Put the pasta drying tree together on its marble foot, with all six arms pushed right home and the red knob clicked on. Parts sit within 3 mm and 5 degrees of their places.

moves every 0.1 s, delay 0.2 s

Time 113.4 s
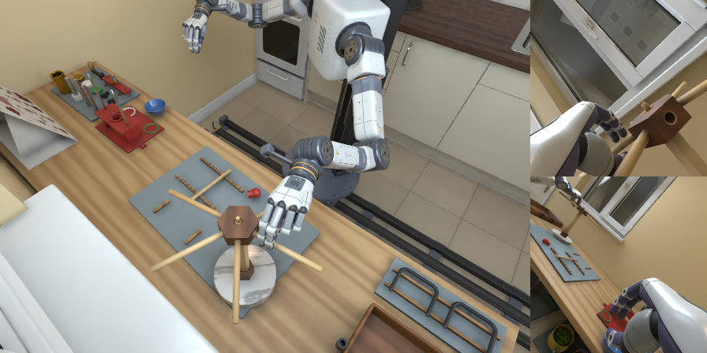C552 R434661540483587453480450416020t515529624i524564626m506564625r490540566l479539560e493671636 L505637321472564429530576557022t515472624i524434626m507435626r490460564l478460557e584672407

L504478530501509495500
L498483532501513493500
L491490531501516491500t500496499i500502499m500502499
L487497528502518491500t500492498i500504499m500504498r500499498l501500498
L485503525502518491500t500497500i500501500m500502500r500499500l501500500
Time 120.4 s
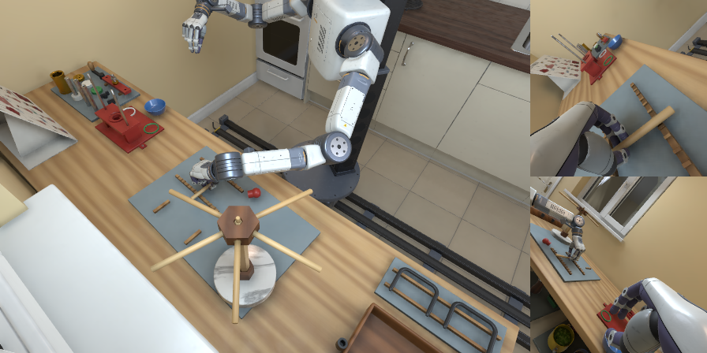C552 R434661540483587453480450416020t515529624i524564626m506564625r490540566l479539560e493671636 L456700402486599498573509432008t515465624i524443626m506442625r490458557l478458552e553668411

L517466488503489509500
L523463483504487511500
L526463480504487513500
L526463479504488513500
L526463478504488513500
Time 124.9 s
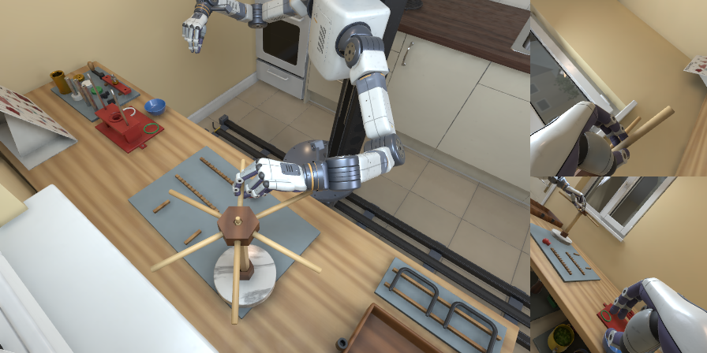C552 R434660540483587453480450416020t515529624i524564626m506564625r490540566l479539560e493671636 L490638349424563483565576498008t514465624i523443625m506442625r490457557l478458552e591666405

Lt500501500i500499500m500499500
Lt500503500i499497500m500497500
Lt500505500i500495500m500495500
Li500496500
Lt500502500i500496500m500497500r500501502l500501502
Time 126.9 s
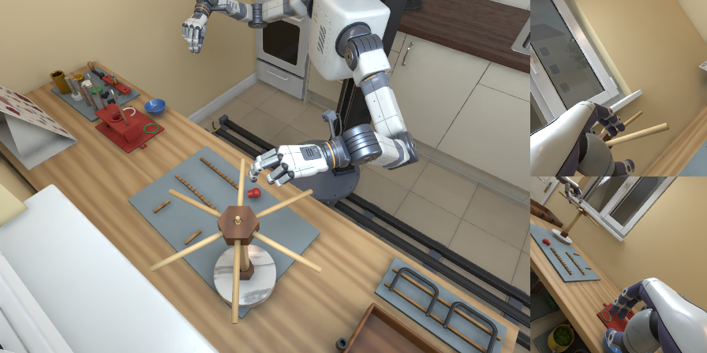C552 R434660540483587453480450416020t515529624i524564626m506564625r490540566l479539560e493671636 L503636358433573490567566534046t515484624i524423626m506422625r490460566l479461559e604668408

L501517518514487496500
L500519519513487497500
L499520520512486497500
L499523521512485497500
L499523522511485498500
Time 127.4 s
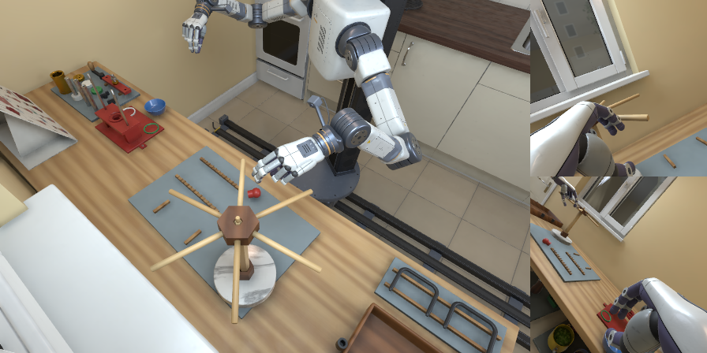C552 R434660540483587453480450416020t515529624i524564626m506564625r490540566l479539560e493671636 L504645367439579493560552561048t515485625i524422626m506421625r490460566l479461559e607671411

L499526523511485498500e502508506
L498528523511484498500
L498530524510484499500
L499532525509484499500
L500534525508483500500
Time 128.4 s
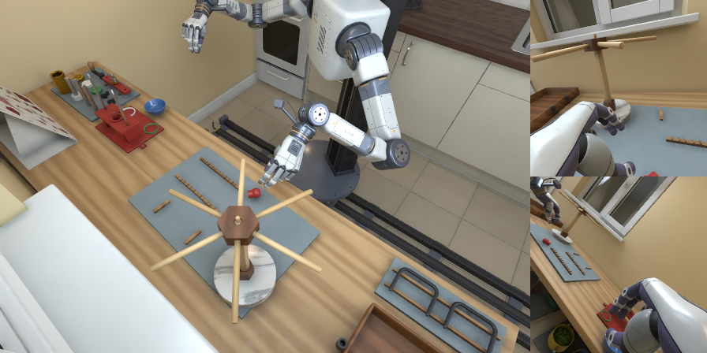C552 R434661540483587453480450416020t515529624i524564626m506564625r490540566l479539560e493671636 L504678392446583487512523597048t515485625i524422626m506421625r490460566l479461559e605685421

L497535511504489502500e493519520
L495525505503492502500e493513514
L497513502
hold
L500500500
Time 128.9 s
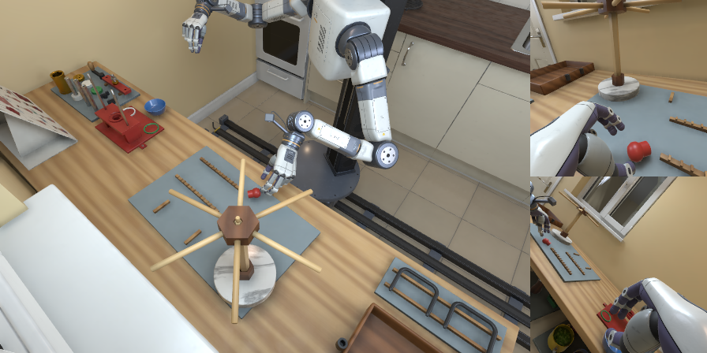C552 R434660540483587453480450416020t515529624i524564626m506564625r490540566l479539560e493670636 L502695398445582482491515598048t515485625i524422626m506421625r490460566l479461559e602696431

hold
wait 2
L496505498
L492511496
L490514496
L491514497500499499500
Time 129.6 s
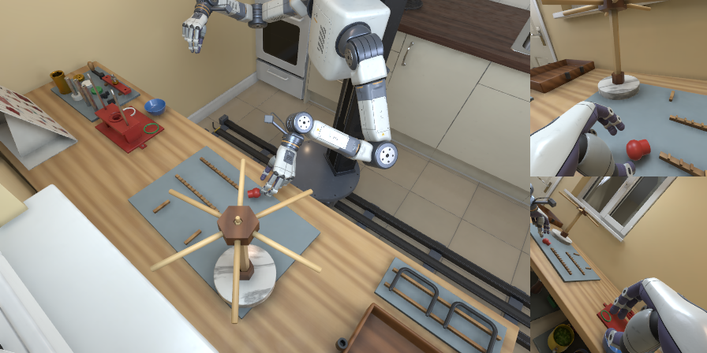C552 R434660540483587453480450416020t515529624i524564626m506564625r490540566l479539560e493670636 L502696398445582482491515598048t515485625i524422626m506421625r490460566l479461559e602697432

L492512497
L493510498500500500500
L496507499
hold
hold
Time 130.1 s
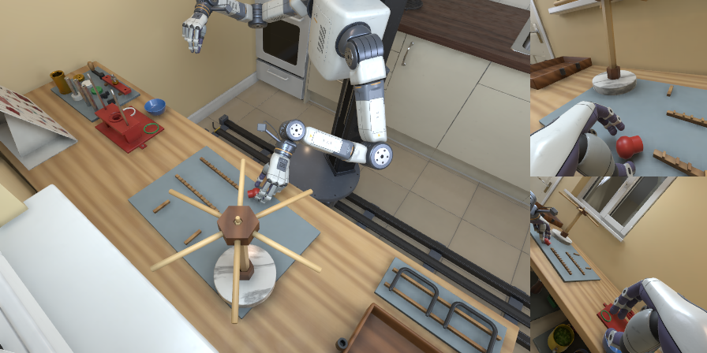C552 R434661540483587453480450416020t515529624i524564626m506564625r490540566l479539560e493670636 L497703397446582482490515598048t515485625i524422626m506421625r490460566l479461559e598699433

Lt500494500i500506500m500505500
hold
Lt500494500i500507500m500505500
Lt500495500i500507500m500505500
Lt500496500i500507500m500505500
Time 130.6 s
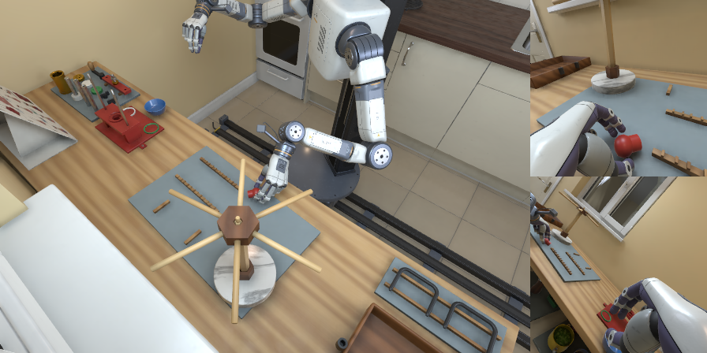C552 R434660540483587453480450416020t515529624i524564626m506564625r490540566l479539560e493670636 L497704397446582482490515598038t515480625i524427626m506426625r490460566l479461559e598699433

Lt500496500i500507500m500505500
Lt500501500i499502499m500505500
Lm500505500
Lm500505500
Lt500495499i500503499m500501499
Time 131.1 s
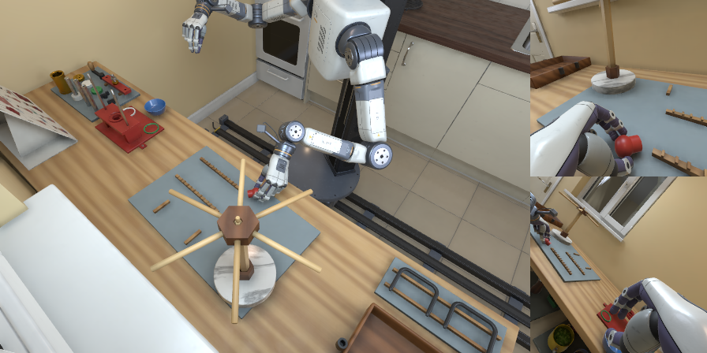C552 R434660540483587453480450416020t515529624i524564626m506564625r490540566l479539560e493670636 L497704397446582482490515598030t515478625i524433626m506433625r490460566l479461559e598699433

Lt501487497i500506499m500502498r500499498l500500499
Lt501484497i499507499m500504498r500500497l500500497
Ll501500497
Li499508498m500506498r500500497
Li499509498r500500497l501499498
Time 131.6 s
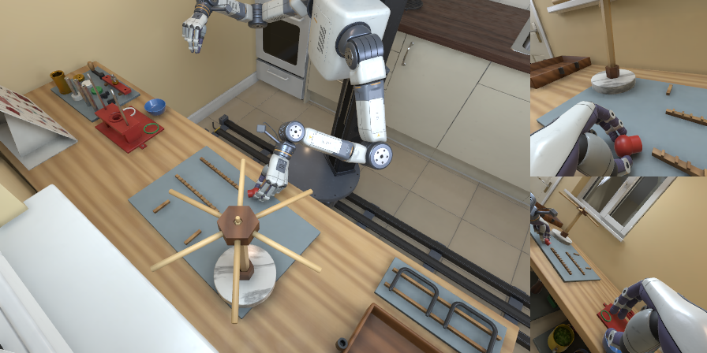C552 R434661540483587453480450416020t515529624i524564626m506564625r490540566l479539560e493670636 L497704397446582482490515598027t514476624i524433626m506434625r490460564l479461558e598699433

Ll500500498
Lt502486497r500500497l500500498
L500498500l500500498
L500490500r500499497l500499498
L500480499499500499500t502485496i498509497l500499498e495494489
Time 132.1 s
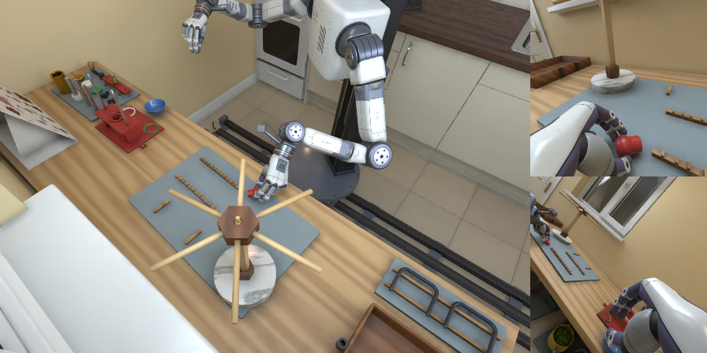C552 R434660540483587453480450416020t515529624i524564626m506564625r490540566l479539560e493670636 L497704397446582482490515598027t514476624i524434626m506435625r490460560l479460554e598699433

L501471496498502496500m500506498l500499498e491487480
L501465493497505491500t503484496r499499499e488481474
L503460488495507487500i499510497l500499499e487474469
L505457485494508485500m500507497r500499499e487468466
L506458482495509484500t502483496r500499499e489465467
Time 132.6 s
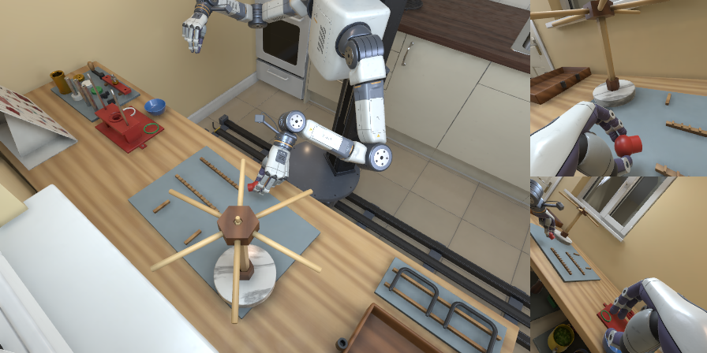C552 R434660540483587453480450416020t515529624i524564626m506564625r490540566l479539560e493670636 L498689394454587481498521598027t515476624i524434625m506435625r490459557l478459551e593691423

L506459480495509484500e491464470
L506460479494508484500i498510497r500499499e493462473
L506462479494508484500
L505463478495509484500
L504465477495509484500
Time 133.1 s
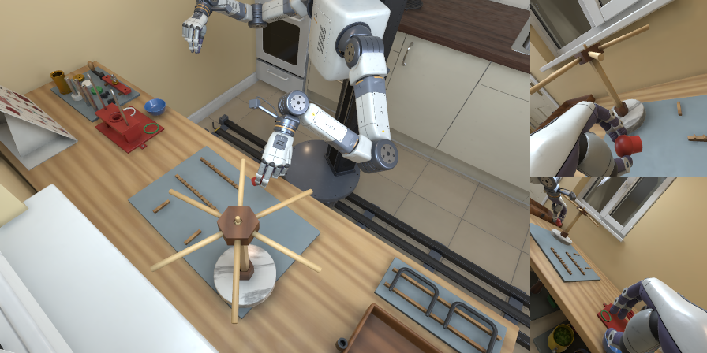C552 R434660540483587453480450416020t515529624i524564626m506564625r490540566l479539560e493671636 L501669384475594477518528594026t515476624i525434625m507435625r490458556l478458551e589676410

L503465476494509485500
L502466476494509485500
L501467475495509485500
L500467474495509485500
L498468473495510485500
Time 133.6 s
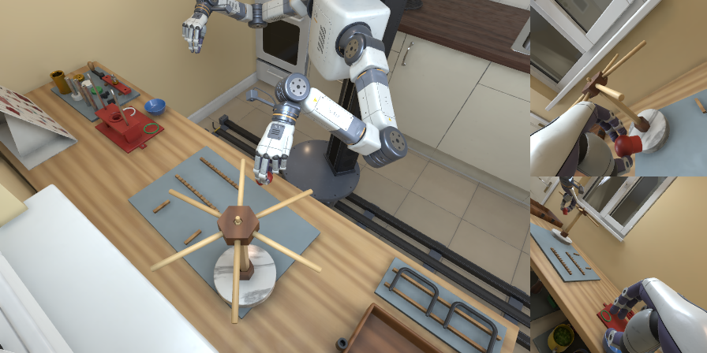C552 R434660540483587453480450416020t515529624i524564626m506564625r490540566l479539560e493670636 L504650370501595469543528586026t515476624i524434625m507435625r490457556l478458551e586653400

L496469473494510485500
L494470471494510485500
L492471470494510484500
L489471469494510484500
L486472468494510485500
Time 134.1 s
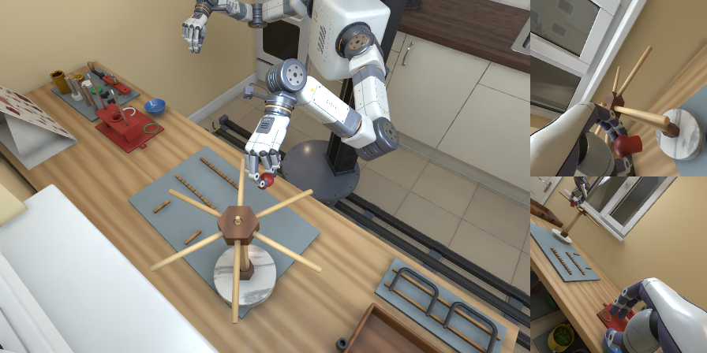C552 R434660540483587453480450416020t515529624i524564626m506564625r490540566l479539560e493670636 L503635356519589459562521575026t515476624i524434625m507435625r490457556l478458551e577646398

L483474466494511486500t503482496m499506498
L480477465494511486500
L477482466494510486500
L476488468494510487500
L481497477495508490500
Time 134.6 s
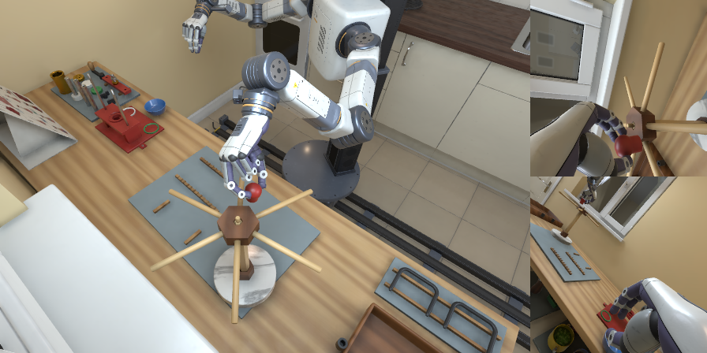C552 R434660540483587453480450416020t515529624i524564626m506564625r490540566l479539560e493670636 L495621338533578447579508561026t515476624i524434625m506435625r490457556l478458551e559637400

L487504486496506494500
L494506493498503497500
hold
hold
hold
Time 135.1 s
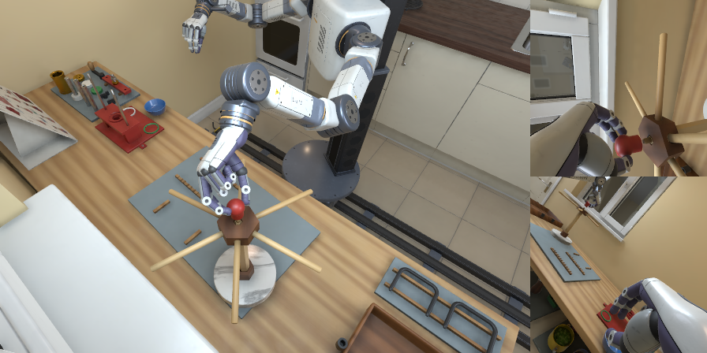C552 R434660540483587453480450416020t515529624i524564626m506564625r490540566l479539560e493670636 L488620329538570439585500552026t515476624i524433625m506435625r490457556l478458551e549631404

L501503500498500503500t504473491i497516495m500511496r500500501
L501507500497500504500t505463484i496521492m500516493
L502509499497500503500t505462484i497522492r499500500
L501508499t505462484i497523492m499517493
L500507500m499517493
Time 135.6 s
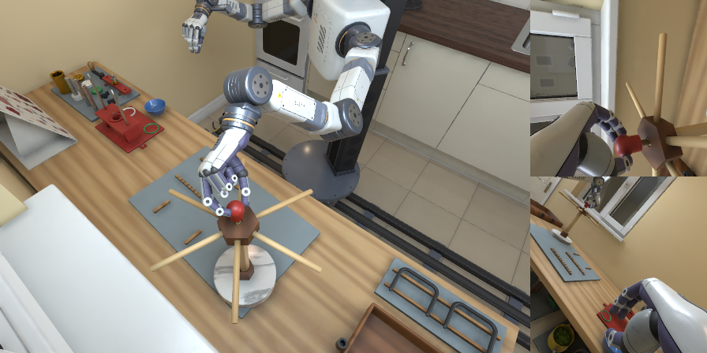C552 R434660540483587453480450416020t515529624i524564626m506564625r490540566l479539560e493670636 L488622329535569437585504552025t515474624i523433625m506436624r490457557l478458551e551633403

L500506501
L500507500
L500508499
L499509499
L499512498501500500500
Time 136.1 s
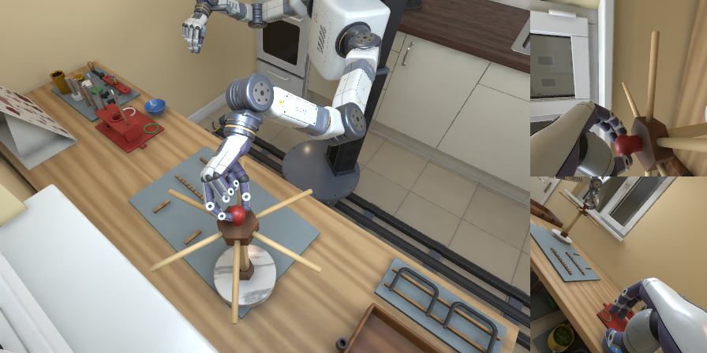C552 R434660540483587453480450416020t515529624i524564626m506564625r490540566l479539560e493670636 L488625329534568436585506552025t515474624i524433626m505436625r489458556l478458551e554637402

L498516497
L498519495
Lt506462484i497521492m501518492
hold
L499512496
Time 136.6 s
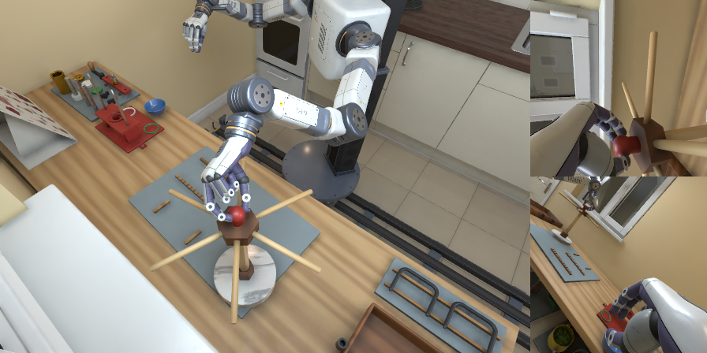C552 R434660541483586452480450416020t515529624i524564626m506564625r490540566l479539560e493670636 L488626329533568435585507552024t512474624i524434626m505435625r489458556l478458551e554638402

L500507497
L500503497
L500500498
L501498500
L501497500
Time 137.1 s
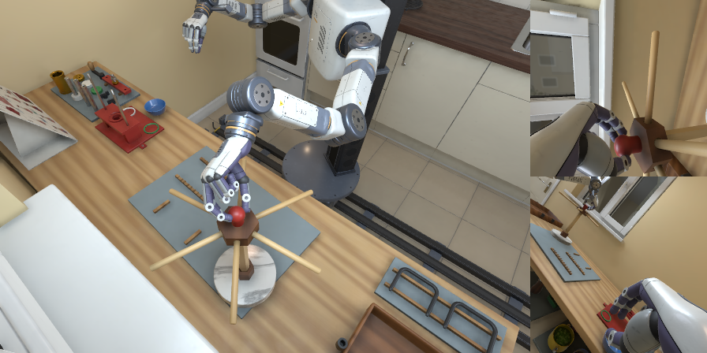C552 R434661540483586453480450416020t515529624i524564626m506564625r490540566l479539560e493671636 L488626329534569436585506552025t513474624i524434625m507435625r489458556l478458551e554637402

L500495500
L500494500
L500495501
hold
hold
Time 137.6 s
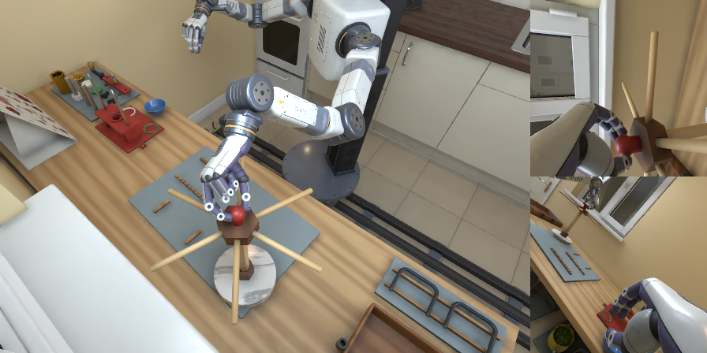C552 R434660540483587453480450416020t515529624i524564626m506564625r490540566l479539560e493670636 L488624329534569436585505552025t515475624i525434625m507436625r489458556l478458551e553636402

hold
L500501501t503465486i497519494m498516493
L500503502t502468488i497518494m499514494
L501504502t502469489i497517495
L501503501t502471490m500513495
Lt501472490i496516495m499512495
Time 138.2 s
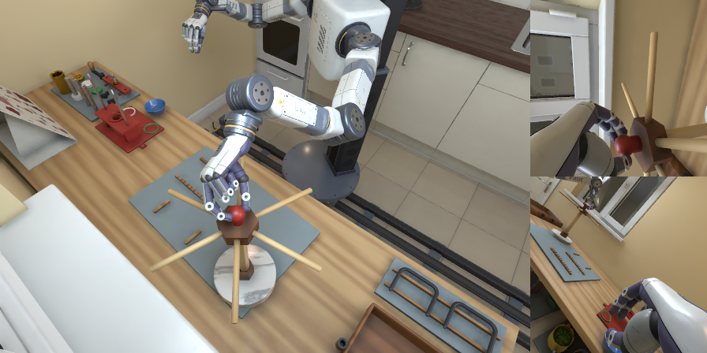C552 R434660540483587453480450416020t515529624i524564626m506564625r490540566l479539560e493670636 L488625329534569436586505552025t514475624i525434626m506436625r489458556l478458551e553637402

hold
Lt501473491i497515495
hold
Lt501474491m500511495
hold
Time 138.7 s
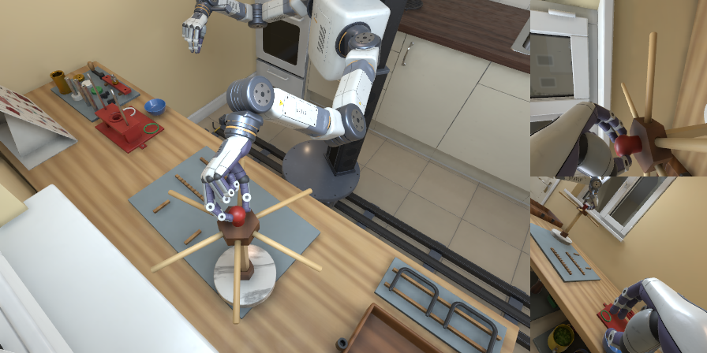C552 R434661540483587453480450416020t515529624i524564626m506564625r490540566l479539560e493670636 L488626329534569436585505552025t514475624i525434626m505436625r489458556l478458551e554637402

L500500500500501500500
hold
hold
L500499501
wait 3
L499500501500499499500
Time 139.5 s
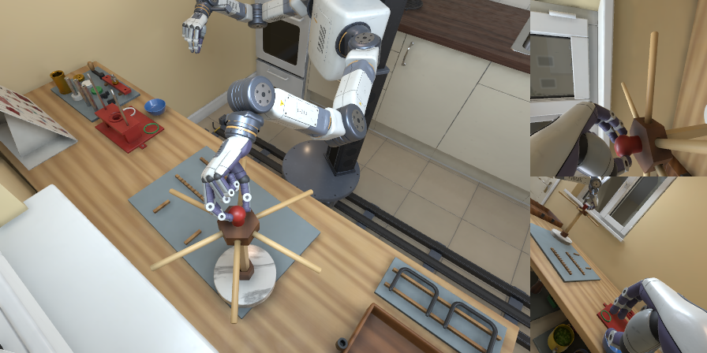C552 R434661540483587453480450416020t515529624i524564626m506564625r490540566l479539560e493670636 L488626329534569436586506551025t514475624i525434626m505436624r489458556l478458551e554637402

hold
Lt500474492m501510497
hold
hold
L501500499t500486497i498507498m500505498
Lt500499500i500499500m499500500
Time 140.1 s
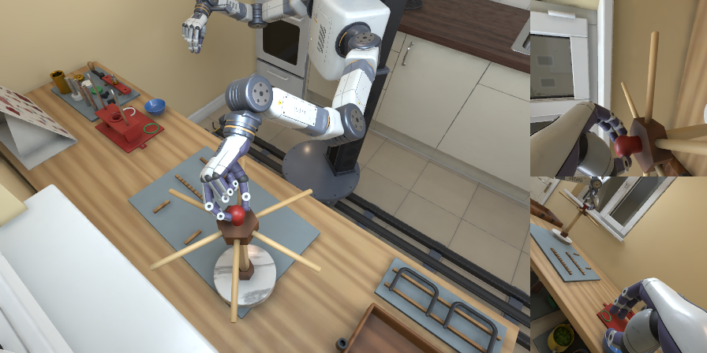C552 R434660540483587453480450416020t515529624i524564626m506564625r490540566l479539560e493670636 L488626329534569436585505552025t513475624i525434626m506436625r489458556l478458551e553637402

Lt500502500i500498500m499498500
Lt500503500i500496500m500496500
Lt500508499i500490500m500490500r500501502l500501501
Lt501506500i499491500m500490500r500501504l500501503
Lt501503500i499495500m500494500
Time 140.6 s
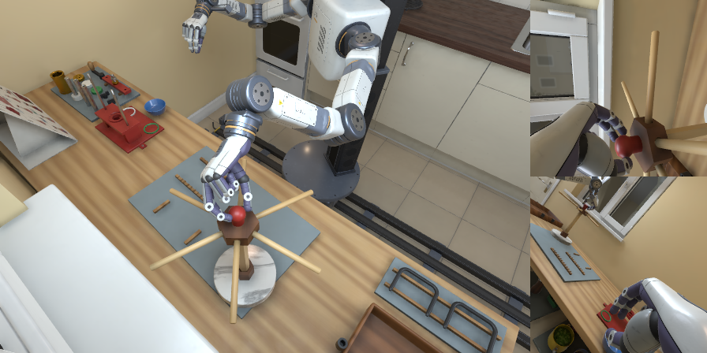C552 R434660540483587453480450416020t515529624i524564626m506564625r490540566l479539560e493670636 L488626329535569436585505552031t513478625i525432626m506433625r489458556l478458551e553637402

Lr500501507l501501505
L498497503t501501500i500498500m501497500
L495491509i500498500r500501505l500500503
L493485515m500498500l500500502
L491481518
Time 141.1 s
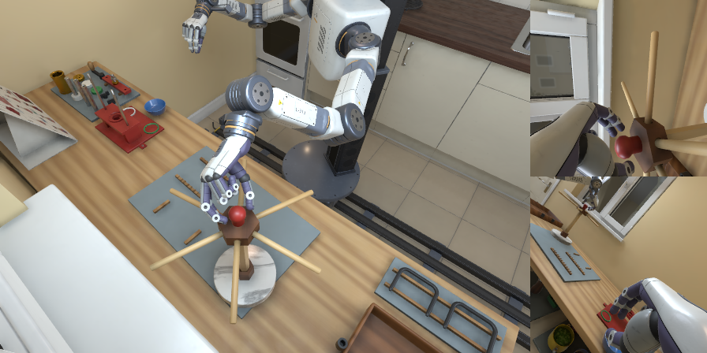C552 R434660540483587453480450416020t515529624i524564626m506564625r490540566l479539560e493670636 L488625330535569436585505552045t514483624i524423626m506424625r490459564l478460557e553637402

L498481522502501501500t500510500i500490500m500490500
L511483527504502502500l501500501
L522484531504502502500e519500493
L526482535501500500500l501501501
L524482536498499499500
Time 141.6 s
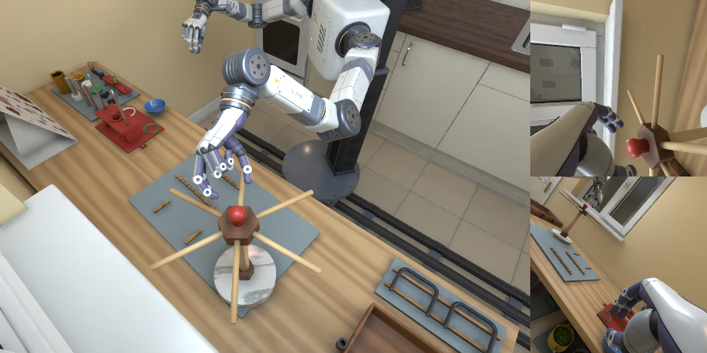C552 R433661540483587453480450416020t515529624i524564626m506564625r490540566l479539560e493670636 L487617340533571437586505551062t515491625i524414626m506414625r490460566l478460559e551634403

L521483535497498499500
L518486529
L514490521499499499500
L509494512500499499500
L504498505
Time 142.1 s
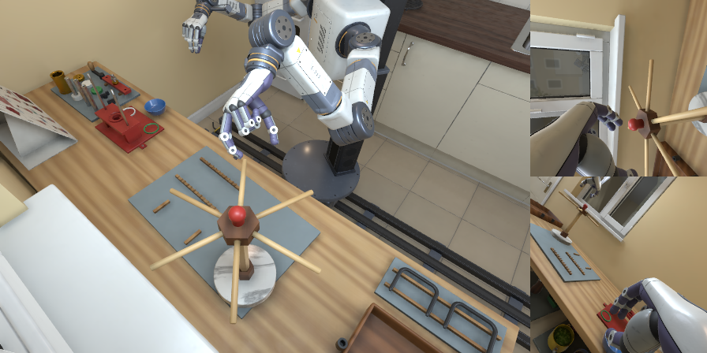C552 R434661540483587453480450416020t515529624i524564626m506564625r490540566l479539560e493671636 L500607359533569436586506551067t515494624i524412626m506412625r490460566l479461560e559634400

hold
hold
L500500500
L499504498500502501500t500488500i500511500m500512500
L497512495501505503500
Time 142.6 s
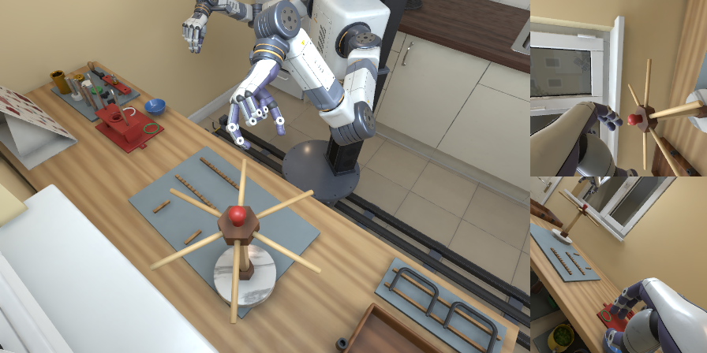C552 R434661540483587453480450416020t515529624i524564626m506564625r490540566l479539560e493671636 L501607361534569436585505552067t515494624i524412626m506412625r490460566l479461560e559634400

L496519491503508506500t500489500i500510500m500512500
L495523489504511508500t500490500i500513500m500512500
L493522488504513510500t500491500i500513500m500512500
L493519488505514511500t500490500i500507500m500505500
L493515489505514511500t500497500i500505500m500505500
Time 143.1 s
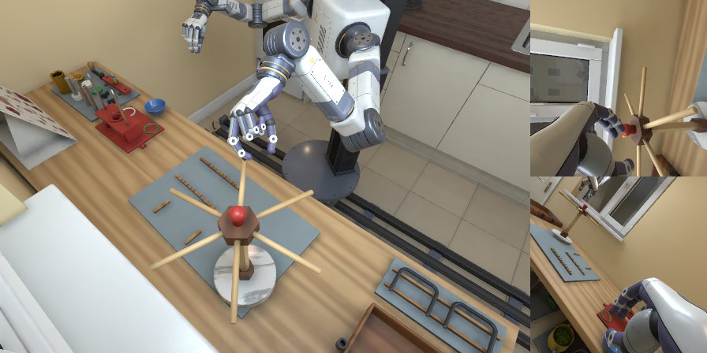C552 R434660540483587453480450416020t515529624i524564626m506564625r490540566l479539560e493671635 L498616356516575436592513538031t515478625i524431626m506432625r490460566l479461560e569639398

L493513489506514512500t500496500e531501498
L492512489506514512500t500498499i499504499m500502499
L494510489506514512500t501492498i499504499m500504499r500500497l500499498
L494509490506514512500t500498500i500500499m500500501r501500500l500499500
L495508490507514513500i500499500m500500501l500500501
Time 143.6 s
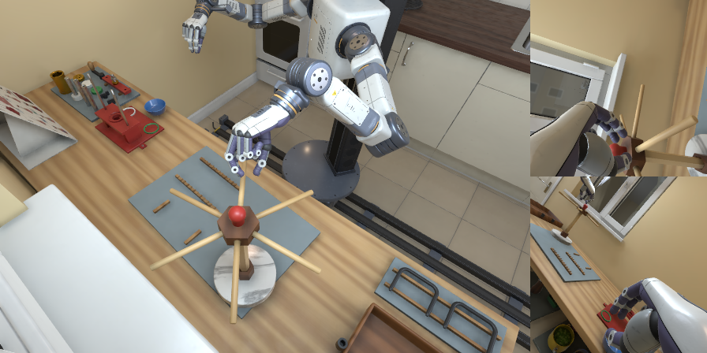C552 R434660540483586453480450416020t515529624i524564626m506564625r490540566l479539560e493671635 L493623351488581443594527519020t515471624i524437625m506436625r490460566l479461559e582641397

L496507491507513513500r500500501
L498506492507512513500e504513502
L500506494507512513500e496525504
L502507495507511513500e492529505
L505507497508511514500e492529506
